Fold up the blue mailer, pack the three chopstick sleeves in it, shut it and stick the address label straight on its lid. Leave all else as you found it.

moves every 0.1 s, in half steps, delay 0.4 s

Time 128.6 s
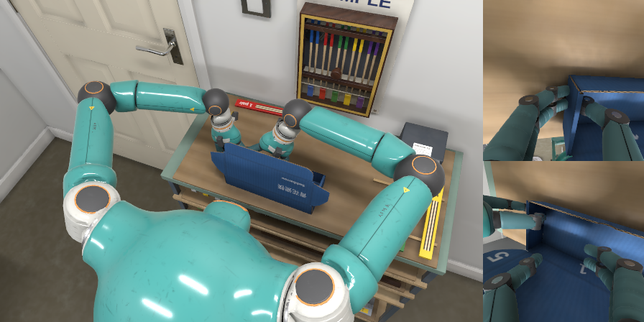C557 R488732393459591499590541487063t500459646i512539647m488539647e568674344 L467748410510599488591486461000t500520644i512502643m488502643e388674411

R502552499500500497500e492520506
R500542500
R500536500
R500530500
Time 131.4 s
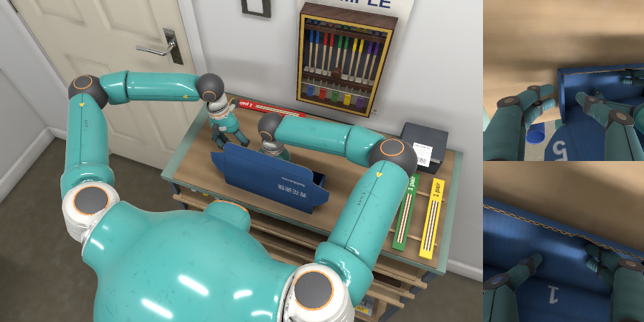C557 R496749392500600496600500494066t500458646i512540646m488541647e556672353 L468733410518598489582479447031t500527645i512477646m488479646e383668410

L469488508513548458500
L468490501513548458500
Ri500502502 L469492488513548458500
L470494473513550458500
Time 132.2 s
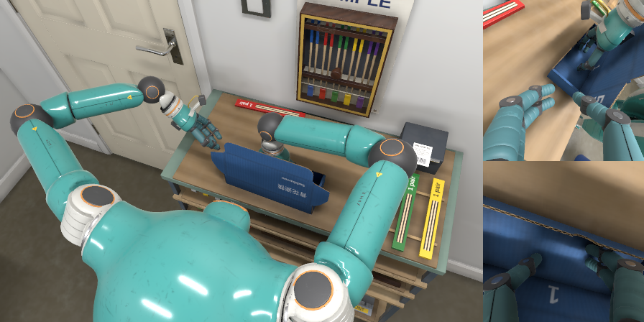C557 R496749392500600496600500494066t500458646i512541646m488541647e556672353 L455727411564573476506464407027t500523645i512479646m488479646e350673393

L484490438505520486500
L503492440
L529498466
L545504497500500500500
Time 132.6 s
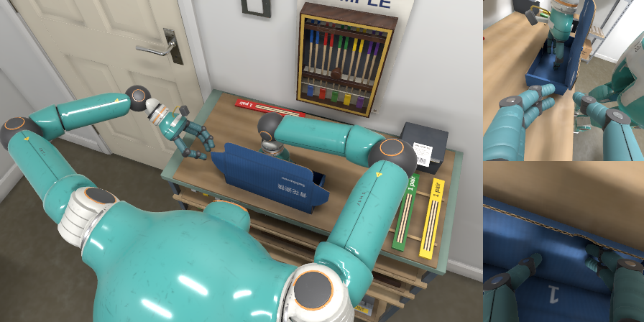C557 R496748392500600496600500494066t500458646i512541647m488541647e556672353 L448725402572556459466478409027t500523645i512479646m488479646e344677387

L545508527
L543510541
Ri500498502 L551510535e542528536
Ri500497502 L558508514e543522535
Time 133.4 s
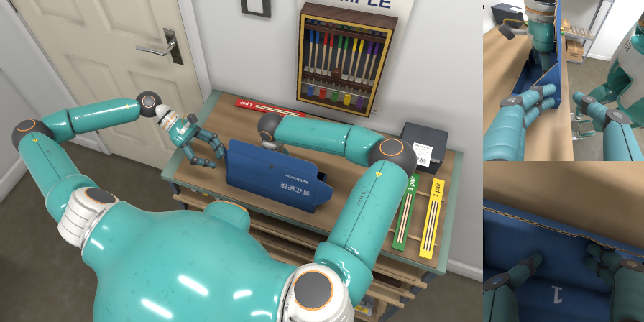C557 R496748392500600496600500494068t500458646i512544647m488541647e556672353 L458725396572552454457482412026t500523645i512481646m488479646e349683391

Ri500496501
Ri500495501
hold
hold
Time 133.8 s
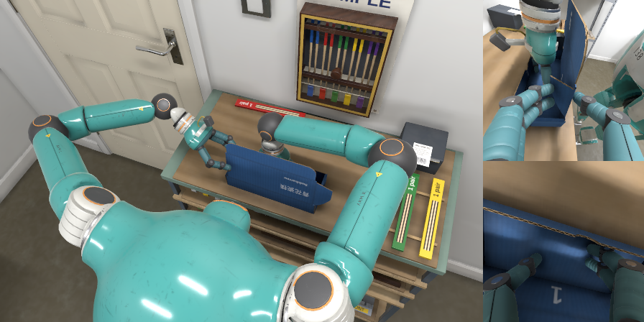C557 R496748392500600496600500494067t500458646i512543647m488541647e556672353 L467725393572552454456483412027t500523645i512478647m488479646e355685396

Ri500494501 L502500499t500496500m500504500
L503500498502498499500i500501500
Ri500493501 L504502499502496499500t500496500
L503502498t500496500m500504500
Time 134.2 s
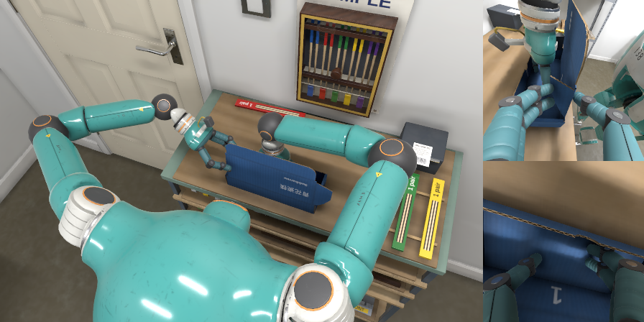C557 R496749392500600496600500494067t500458646i512543646m488541647e556672353 L467725393572552454457483412027t500523645i512477647m488479646e355685396

L505500496500498500500t500496501m500504501
Ri500492502 L505500496t500496501
Rt500501500 L505502496502498499500t500495500m500505500
Ri500492501 L503502498502496499500t500494500m500501500
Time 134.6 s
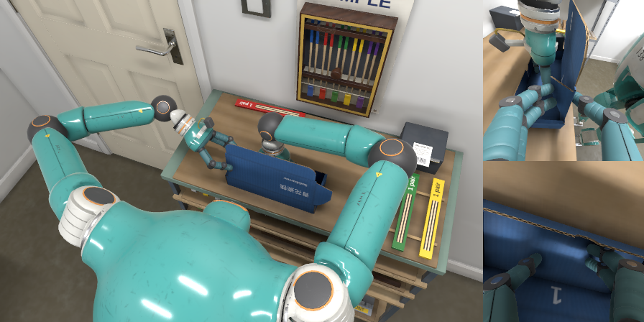C557 R496749392500600496600500494067t500458646i512543646m488541647e556672353 L468725392573552456458484411021t500519645i512478647m488483646e354685395

Ri500491501 L503502498t500497499i500502499m500502499
L504500499500498500500t500494497i500506498m500506498
L506500498500498500500t500491495i500509497m500510496
Ri500491501 L506500498502498499500t500490495i500509498m500511496
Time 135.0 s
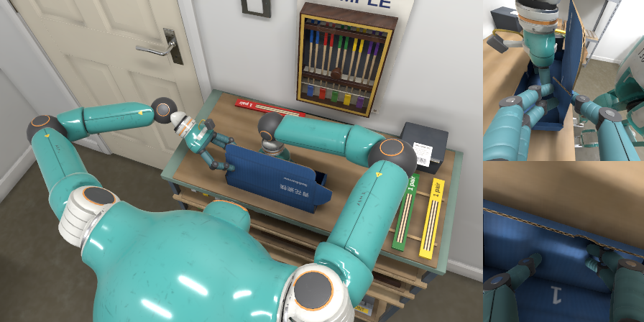C557 R496748392500600496600500494067t500458646i512543647m488541647e556672353 L469725391574552458459485410014t500514646i512478647m488486647e354685395

Lt500491496i500507498m500510496
Rt500499500 Lt500495498i500503499m500508497
Ri500490501 Lt500494498i500503499m500509497
Lt500495498i500502499m500508497
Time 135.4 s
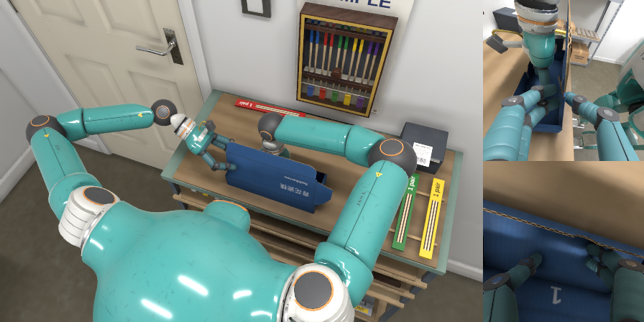C557 R497749392500600496600500494067t500458646i512542647m488541647e556672353 L469725391575552459461485409006t500509644i512483645m488489646e354685395

Lt500496499m500506498
L498500504t500499499i500501500m500502499
L495502506t500501500i500499500m500499500
Rt500501500i500490500 L493502510t500502500i500498500m500498500
Ri500490500 L491502512t500503500i500496500m500497500
L491502512t500503499i500495500m500496500
L487502512t500510500i500491501m500492500
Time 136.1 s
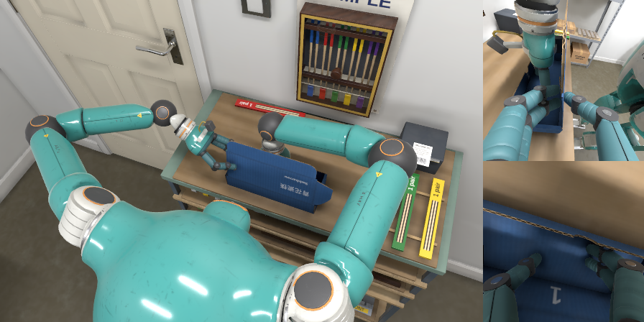C557 R497749392500600496600500494067t500457646i512542647m488541647e556672353 L469725391575552460461486409003t500508644i512487644m488489646e353685395

L465502521t500512501i500490502
L444502532i500491501
Ri500490501 L439500545501500502500t500504501i500498501m500497501
L450500557506500505500i500503500
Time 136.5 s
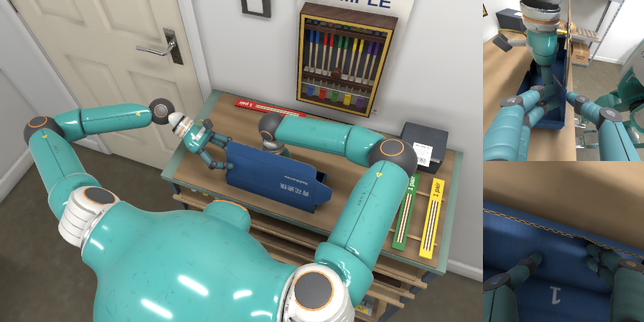C557 R497749392500600496600500494067t500458646i512541646m488541647e556672352 L467725393575552460461486409012t500513644i512481645m488486646e353684394

L488504574519502518500t500499500i500506500e522480523
L526506585528500531500t500499500e558478552
L548504571524490539500
Ri500489501 L552500546517476542500
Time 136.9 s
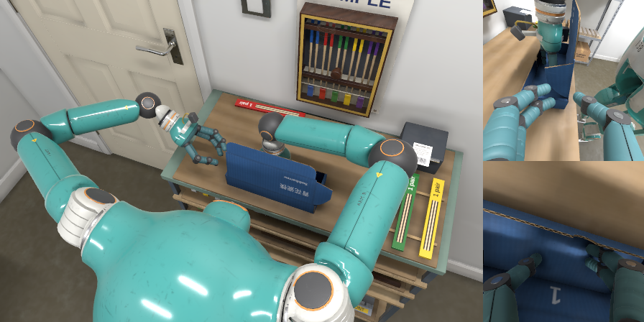C557 R497749392500600496600500494066t500458646i512542646m488541647e556672352 L456725400575553461462486409030t500523645i512473646m488480646e347682390

L546500515503460540500
L543496491489450536500
L539496479483446535500
L537496480484448532500
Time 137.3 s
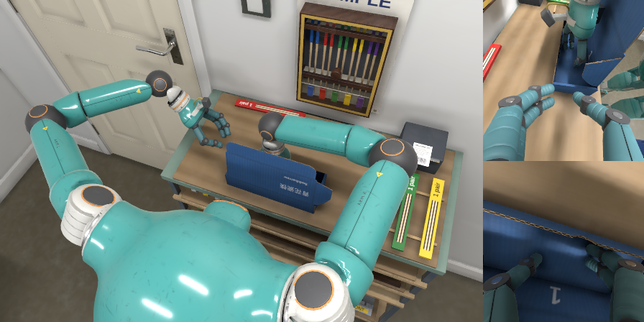C557 R497749392500600496600500494066t500458646i512541646m488541647e556672353 L461727416561575474468493405027t500522645i512478646m488479647e356678398

L523498488490466520500
Rt500499500
hold
hold
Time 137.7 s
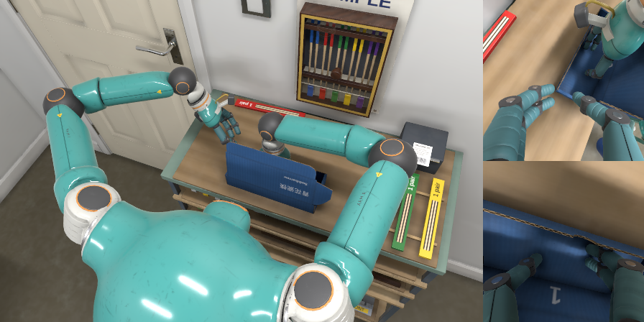C557 R497749392500600496600500494066t500458646i512541647m488541647e556672353 L470726414545589487506482402026t500522645i512479646m488479647e369672405

R498474501t500504500i500490500m500496500 L517500492492478513500t500505500i500496500m500495499
R502432503498496507500t500512500i500486500m500488500 L537498483486454528500t500513500i500487500m500487499
R523414501506490511500t500512500i500487499m500488500 L550498473487446532500t500516500i500484500m500484500
R547428493512484513500t500512500i500489500m500488500 L553506463488444534500
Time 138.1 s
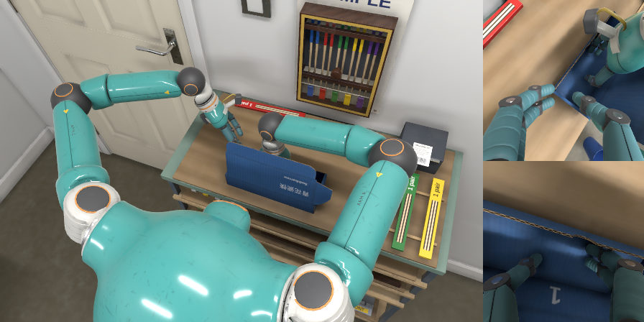C557 R497749392500600496600499494066t500458646i512541647m488541647e556672353 L472726413541591489517480404026t500522645i512479646m488479647e374670407

R574452485522474519500t500511500i500495500m500489500 L560516450492442533500t500506500e614480513
R591472482528466524500t500505500i500496500m500495500 L569522442495442531500
R599484479529464526500t500505500i500498500m500495500 L574526438497442530500
R600484481529464526500t500510497i500491498m500493498e579506369 L570530440499444528500
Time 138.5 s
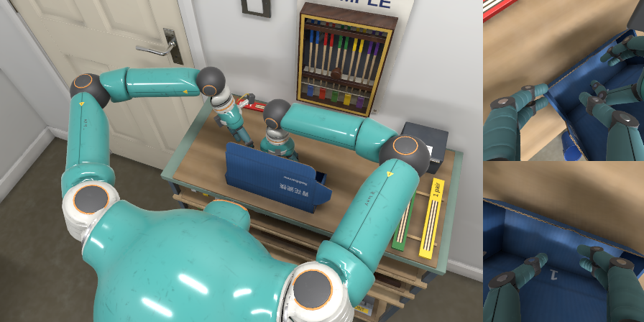C557 R500735392495600499600505499043t500468646i512526647m488531647e560666350 L479726409526596491550479416052t500535645i512466646m488467646e386667411

R600484481531462525500t500502500i500499500m500497500 L549542456498458521500
R595484480532460526500i500501500 L528554474500474513500
R577490473533458528500 L512560489499488506500
R558494467535458527500m500501500 L503558498
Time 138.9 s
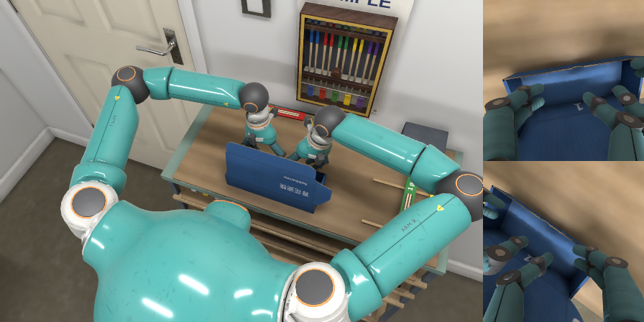C557 R516729389479597514596517522030t500476646i512522647m488524647e580665327 L492730398508599494581490442059t500539645i512462646m488463647e413665412

R544496465536458528500 L498550501
R537498463537456530500 L498544501
R535500459537456530500 L500536500
R529500456535458527500 L500532500
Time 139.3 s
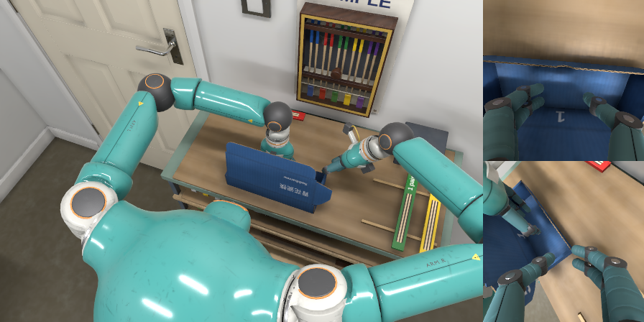C557 R537725384452583528578526557025t500478646i512520646m488521647e591667300 L499742391497600494592500462059t500539645i512462646m488463647e428669409

R514498438527468520500 L500524500
R496498418517478512500
R484496408508488507500 Li500502502
R478496414
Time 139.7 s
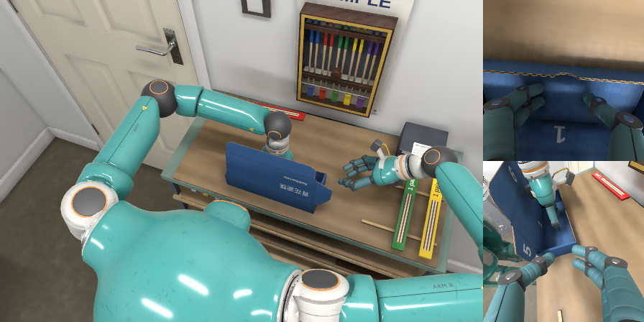C557 R545723375427562529550520584026t500478646i512521646m488521646e593673286 L499749391498600495592500462059t500538645i512462645m488462647e429675409

R483498448 Lt500502501m500501500
R495500484 Li500503502
R501500502 Li500503502
Li500503503
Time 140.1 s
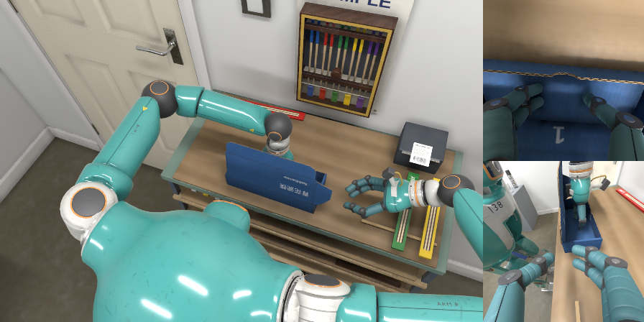C557 R544722357419553525537514592026t500478646i512521646m488521646e592671273 L499749391498600495592500462059t500538645i512461645m488462646e429675408

Lt500502501m500501500
Li500504503
Lt500502501
hold
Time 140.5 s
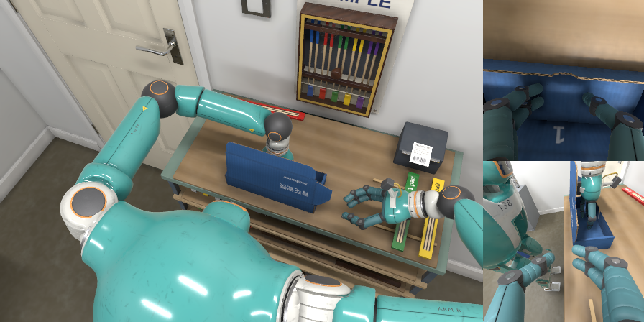C557 R542722352419553525537514592026t500478646i512521646m488521646e591666268 L499749391498600495592500462059t500538645i512461645m488462646e429675408

Lt500503501
hold
R504500505 Li500504502
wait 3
R471498494498504501500 Li500504502
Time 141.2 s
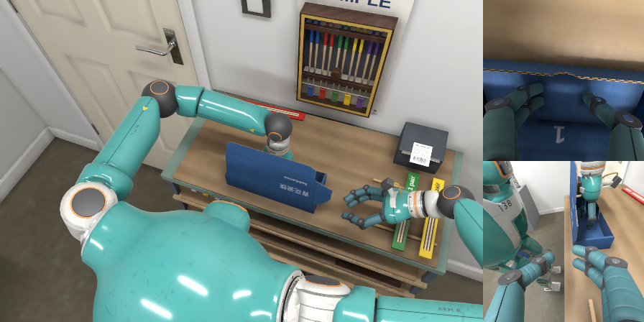C557 R542722352419553524537514592026t500478646i512521646m488521646e591666268 L499749391497600496592501462059t500538646i512462647m488462646e429674408

R441498491498506501500
R442500513500506500500 Lt500503500
R461504541e508526531
R480506557 Lt500503500
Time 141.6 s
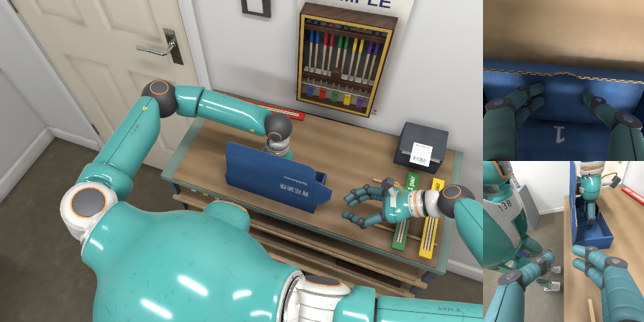C557 R542722352419553525537514592026t500478646i512521646m488521646e591666268 L499749391497600496592501462059t500538646i512462647m488462646e429674408

R490508560
R482510556
R470506550
R456502535i500502501
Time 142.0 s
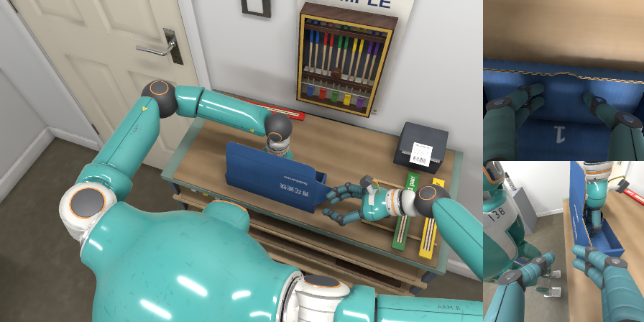C557 R531722357419552527540515590026t500478646i512521646m488521646e592667270 L499749391497600496592501462060t500539646i512463647m488462646e429674408

R447498519i500505502 Li500504501
R465498506
Li500503501
Ri500501501
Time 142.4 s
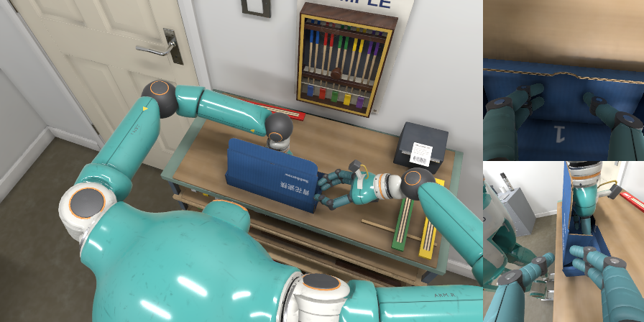C557 R526724367419552527540515590025t500478646i512519645m488521646e593675280 L499749391497600496592501462059t500539645i512462647m488462646e429674408

hold
Lt500502500
Ri500499500 Lt500502501
Rt500505500i500498499m500496500
